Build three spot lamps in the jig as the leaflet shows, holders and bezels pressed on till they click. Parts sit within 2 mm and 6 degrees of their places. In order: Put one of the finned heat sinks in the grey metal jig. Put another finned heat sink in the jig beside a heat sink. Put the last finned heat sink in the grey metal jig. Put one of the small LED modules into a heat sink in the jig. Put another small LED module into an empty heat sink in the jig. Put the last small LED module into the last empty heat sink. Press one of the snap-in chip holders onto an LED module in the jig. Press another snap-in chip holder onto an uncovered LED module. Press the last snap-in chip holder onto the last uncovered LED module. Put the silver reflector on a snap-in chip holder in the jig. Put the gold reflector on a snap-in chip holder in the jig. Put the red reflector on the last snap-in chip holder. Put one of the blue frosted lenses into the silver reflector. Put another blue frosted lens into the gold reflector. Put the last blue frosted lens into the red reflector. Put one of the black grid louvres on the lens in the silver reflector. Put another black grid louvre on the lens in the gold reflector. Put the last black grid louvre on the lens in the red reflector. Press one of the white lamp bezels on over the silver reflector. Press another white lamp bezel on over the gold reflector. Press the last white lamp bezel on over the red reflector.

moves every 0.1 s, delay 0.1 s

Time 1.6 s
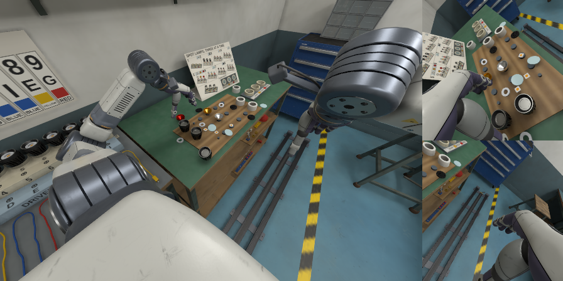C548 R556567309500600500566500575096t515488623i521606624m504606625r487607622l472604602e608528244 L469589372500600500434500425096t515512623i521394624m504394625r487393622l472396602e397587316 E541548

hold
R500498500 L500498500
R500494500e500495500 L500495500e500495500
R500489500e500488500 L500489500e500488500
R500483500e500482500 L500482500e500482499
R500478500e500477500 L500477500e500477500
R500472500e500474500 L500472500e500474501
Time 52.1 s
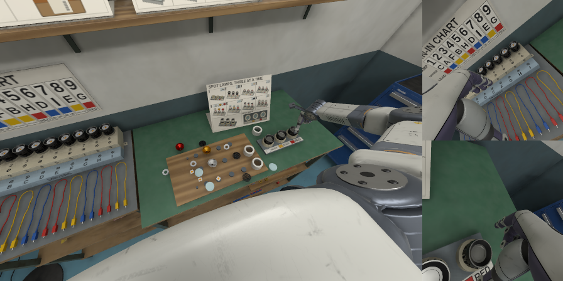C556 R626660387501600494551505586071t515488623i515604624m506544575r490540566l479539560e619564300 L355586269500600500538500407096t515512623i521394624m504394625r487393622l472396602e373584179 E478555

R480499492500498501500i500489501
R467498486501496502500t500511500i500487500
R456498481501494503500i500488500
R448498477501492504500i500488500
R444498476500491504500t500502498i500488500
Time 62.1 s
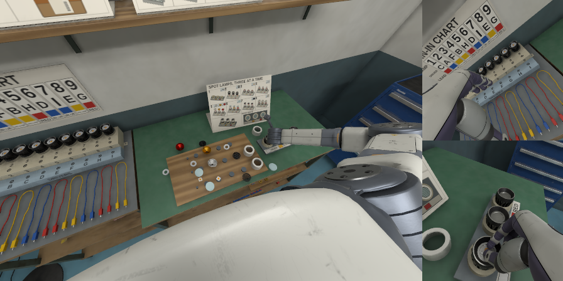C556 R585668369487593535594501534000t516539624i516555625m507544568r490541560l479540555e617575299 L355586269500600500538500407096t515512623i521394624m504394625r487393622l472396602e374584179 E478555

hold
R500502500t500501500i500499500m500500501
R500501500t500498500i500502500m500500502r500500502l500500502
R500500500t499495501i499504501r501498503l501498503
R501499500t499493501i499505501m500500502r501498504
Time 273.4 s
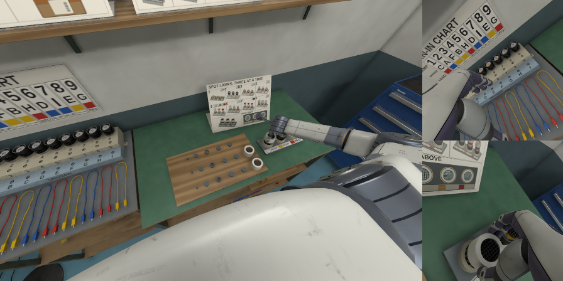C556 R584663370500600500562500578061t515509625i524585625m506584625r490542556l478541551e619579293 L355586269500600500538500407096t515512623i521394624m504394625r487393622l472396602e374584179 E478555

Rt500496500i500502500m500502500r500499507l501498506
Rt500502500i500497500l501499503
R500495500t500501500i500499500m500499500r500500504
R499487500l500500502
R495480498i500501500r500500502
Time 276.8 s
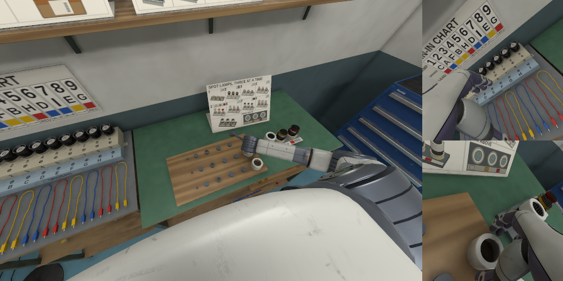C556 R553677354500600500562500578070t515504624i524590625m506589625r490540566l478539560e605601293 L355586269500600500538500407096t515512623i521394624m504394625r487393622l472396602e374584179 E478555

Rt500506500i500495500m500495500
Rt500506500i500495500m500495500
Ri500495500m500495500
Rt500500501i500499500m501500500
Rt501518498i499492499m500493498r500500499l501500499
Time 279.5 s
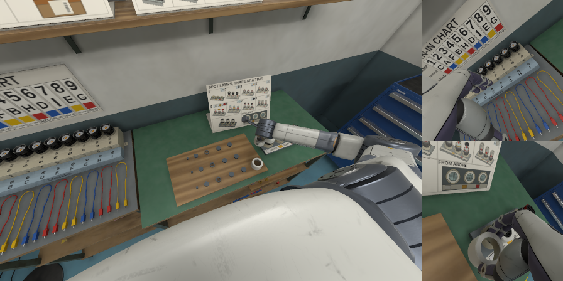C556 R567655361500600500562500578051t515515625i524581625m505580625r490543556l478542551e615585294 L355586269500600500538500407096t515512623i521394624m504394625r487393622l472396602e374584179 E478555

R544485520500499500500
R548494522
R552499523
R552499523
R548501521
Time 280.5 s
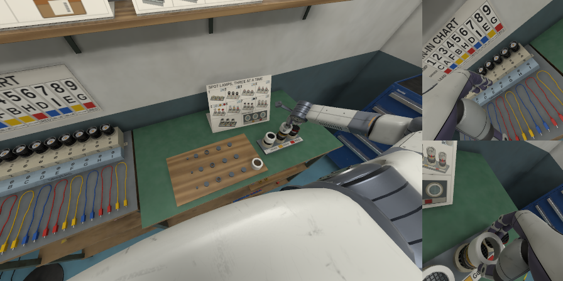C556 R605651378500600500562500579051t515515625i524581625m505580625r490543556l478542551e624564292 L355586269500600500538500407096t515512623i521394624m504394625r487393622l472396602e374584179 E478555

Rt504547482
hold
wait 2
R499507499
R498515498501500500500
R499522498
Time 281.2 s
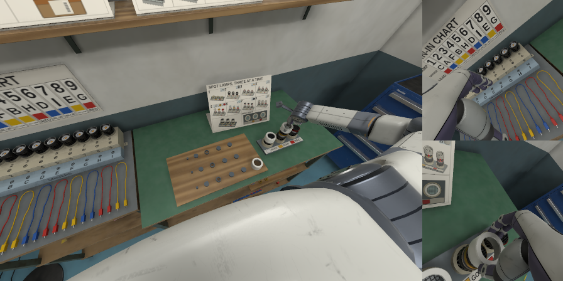C556 R606652378500600500562500579051t515515624i524581625m505580625r490543556l478542551e623565292 L355586269500600500538500407096t515512623i521394624m504394625r487393622l472396602e374584179 E478555

R500523499
R500521500
R499519500
R499516500
R500514500
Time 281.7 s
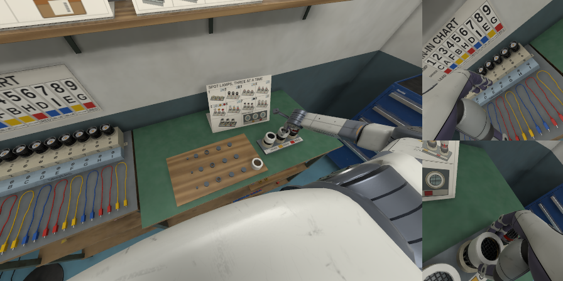C556 R605662378500600501562500579051t515515624i524581625m505580625r490543556l478542551e621573292 L355586269500600500538500407096t515512623i521394624m504394625r487393622l472396602e374584179 E478555

R500514500
R500518500e496510502
R500518500
R501516500
R500512499
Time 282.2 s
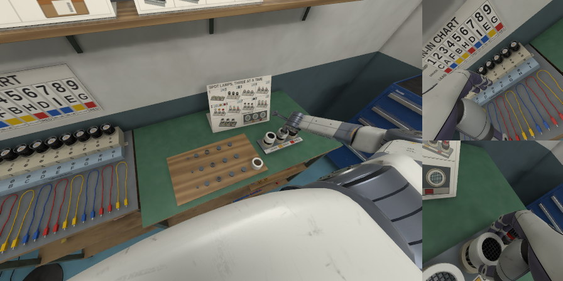C555 R606664380500600502562498579051t514514624i524580625m505580625r490543556l478542551e621575294 L355587269500600500538500407096t515512623i521394624m504394625r487393622l472396602e374584180 E478555

R500507499
R500502499
R500498499
hold
hold
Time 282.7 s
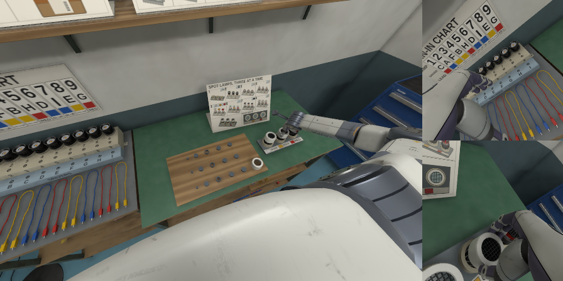C556 R606663378500600501562499579051t514514624i524580625m505580625r490543556l478542551e621573292 L355586269500600500538500407096t515512623i521394624m504394625r487393622l472396602e373584179 E478555

hold
hold
R500499500
Rt502526495i499487498m500488497
R500498500t500501500i500499500m500499500
Rt500498500i500502500m500502500
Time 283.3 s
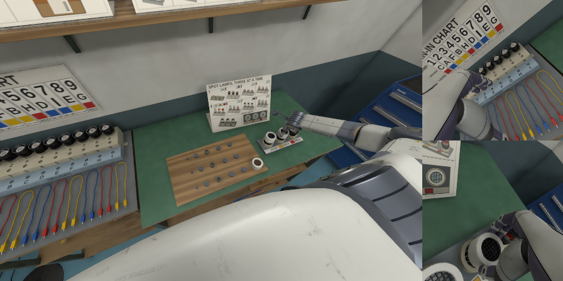C556 R605663378500600501562499579052t514513624i524581625m505580625r490543556l478542551e621573292 L355586269500600500538500407096t515512623i521394624m504394625r487393622l472396602e373584179 E478555

Rt500497499i500504500m500504500
Rt501489499i500510500m500510500r500499502l500499501
R500499500t501488500i500512500m500511500r500496504l501497503
Rt501494500i500505500m501505500r500499505l500499504
Rt501501500i500498500m501499500r500499503l500499503
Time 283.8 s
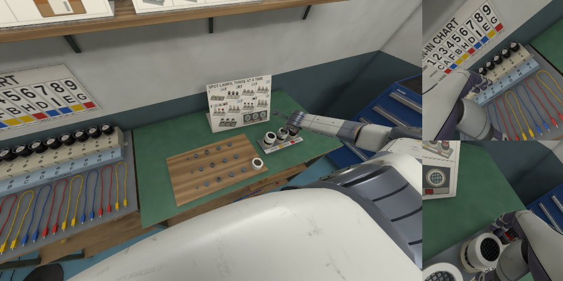C556 R605663378500600501562499579076t514501624i524593625m505591625r490541559l478540553e621573292 L355586269500600500538500407096t515512623i521394624m504394625r487393622l472396602e373584179 E478555

Rt500503500r500501504l500501504
R500498500t500501500i500499500m500500501l501499504
R500490500m500501500r500501503l501499504
R498482499r500500502
R493478493t500500501
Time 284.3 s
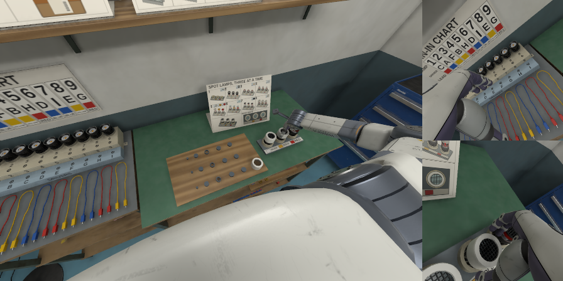C556 R605659378500600501562499579072t515503624i524590625m506590625r490542564l479539559e622570292 L355586269500600500538500407096t515512623i521394624m504394625r487393622l472396602e373584179 E478555

R485480484500499500500r500499501
R475487474499497500500r500499501
R466494465499496500500
R460500460499496500500
R458501458500495500500
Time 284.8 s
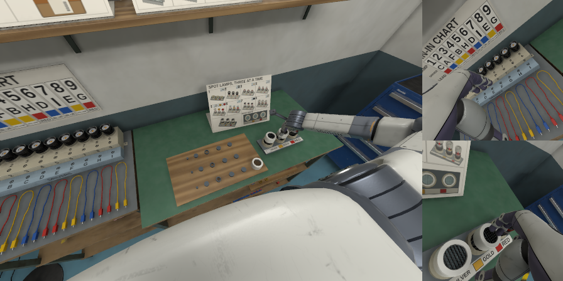C556 R595654367500600501559499581072t515503625i524590625m506591625r490541566l479539560e624562291 L355586269500600500538500407096t515512623i521394624m504394625r487393622l472396602e373584179 E478555

R458502457500495500500
R457504457499494500500
R458511458499495500500
R460517460499495501500
R463520462499496501500
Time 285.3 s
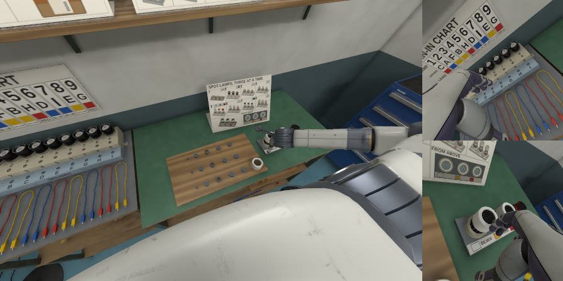C556 R575656347500600501552499585072t515503625i524590625m506591625r490540566l479539560e625564290 L355586269500600500538500407096t515512623i521394624m504394625r487393622l472396602e373584179 E478555

R467519466499496500500
R474515473
R482511481500498500500
R490506491
hold
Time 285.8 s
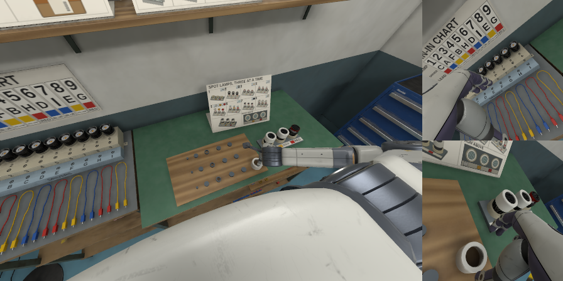C556 R562663334500600500548500588072t515503625i524590625m506591625r490540566l479539560e622578287 L355586269500600500538500407096t515512623i521394624m504394625r487393622l472396602e373584179 E478555

hold
hold
R500507501
R500515501
R499523500e494514499
R500525500
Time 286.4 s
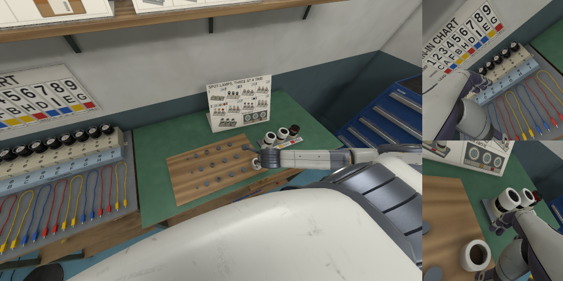C556 R562667333500600500547500588072t515503625i524590625m506591625r490540566l479539560e620583286 L355586269500600500538500407096t515512623i521394624m504394625r487393622l472396602e373584179 E478555

R499523500
R500519500
R500511499
hold
hold
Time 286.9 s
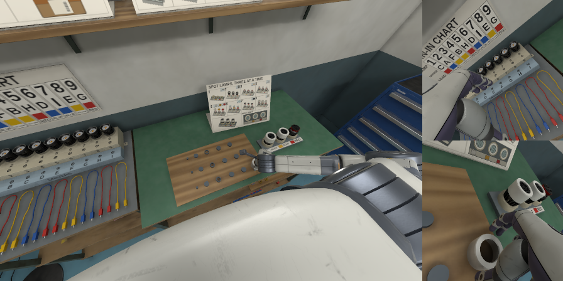C556 R561676333500600500547500588072t515503625i524590625m506591625r490540566l479539560e618588285 L355586269500600500538500407096t515512623i521394624m504394625r487393622l472396602e373584179 E478555

hold
Rt500503500i500494500m500495500
hold
Rt500503500i500494500m500495500
Rt500503500i500494500m500495500
Rt500503500i500495500m500495500
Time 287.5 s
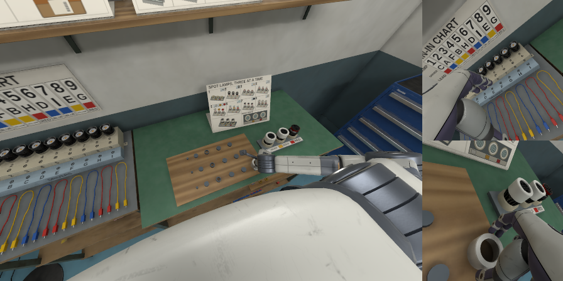C556 R562676333500600500548500588064t515506625i524584625m506586625r490540566l479539560e618588285 L355586269500600500538500407096t515512623i521394624m504394625r487393622l472396602e373584179 E478555

Rt500503500i500495500m500495500
Rt500503500i500495500m500495500
Rt500499500i499500500m500495500
Rm500499500
Rt501518498i499492499m500493498r500500499l500500499
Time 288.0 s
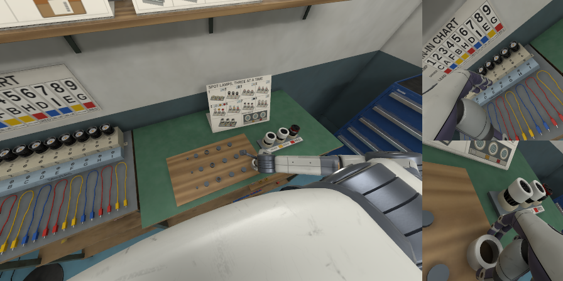C556 R562676333500600500548500588057t515507625i523579625m506578625r490540566l479539560e618588285 L355586269500600500538500407096t515512623i521394624m504394625r487393622l472396602e373584179 E478555

Rt503537493i499482497m500485496r500500497l501500497
Rt504549485i498476494m499478492
Rt504547486i498476494r500500497l501501497
Rt504548484i497473493m499474491r500500497l501500497
Rl500500498
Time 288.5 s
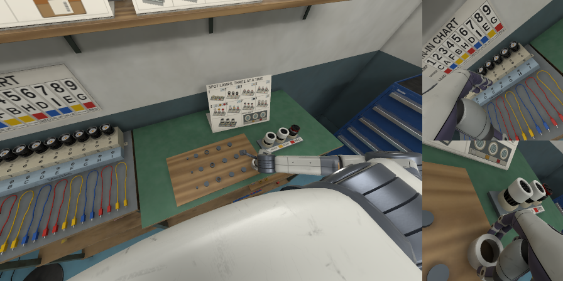C556 R562676333500600500548500588051t515511625i524577625m506578625r490540561l479539555e618588285 L355586269500600500538500407096t515512623i521394624m504394625r487393622l472396602e373584179 E478555

Rr500500497l500500498
hold
Rm500475492r500501497l500501498
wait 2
R500498500r499501499l500501499
R500495501
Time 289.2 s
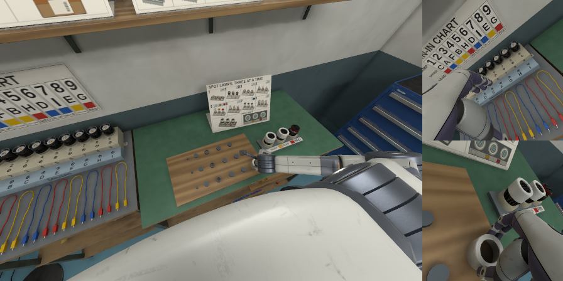C556 R562676333500600500548500588051t515511624i523577625m506577625r490541557l479540552e618588285 L355586269500600500538500407096t515512623i521394624m504394625r487393622l472396602e373584179 E478555

R500491501
R501489501r500501499l500501499
R505485504
R512482509
R522476518
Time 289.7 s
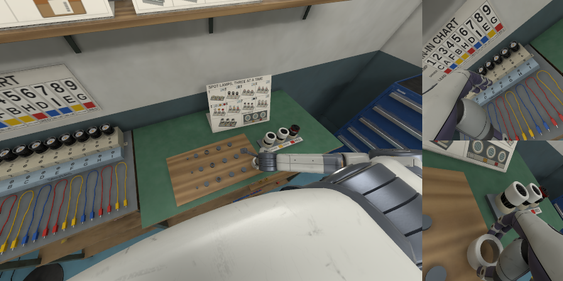C556 R562672334500600500547500588051t515511624i523577625m506577625r490542556l478542551e620585286 L355586269500600500538500407096t515512623i521394624m504394625r487393622l472396602e374584179 E478555

R531471526
R537467531
R540466533
R541467534
R543470535
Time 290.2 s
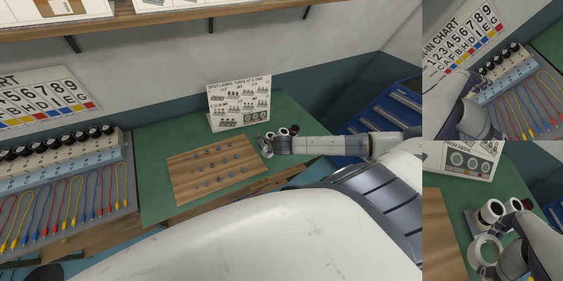C556 R576658346500600500548500588051t515511624i523577625m506577625r490543556l478542551e625564289 L355586269500600500538500407096t515512623i521394624m504394625r487393622l472396602e373584179 E478555

R545479537
R548488539
R549496539
R549498540
R549500540
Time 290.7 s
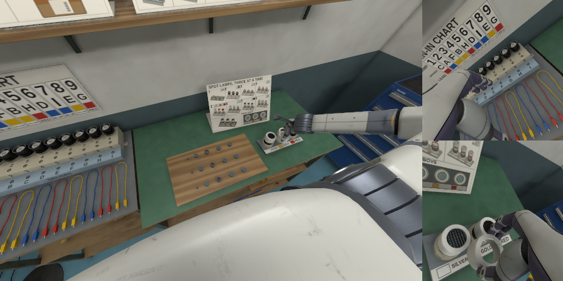C556 R598650363500600500548500588051t515511624i523577625m506577625r490543556l478542551e626549290 L355586269500600500538500407096t515512623i521394624m504394625r487393622l472396602e374584179 E478555

R549500540
R547501538
R542502534
R532504526
R523505518
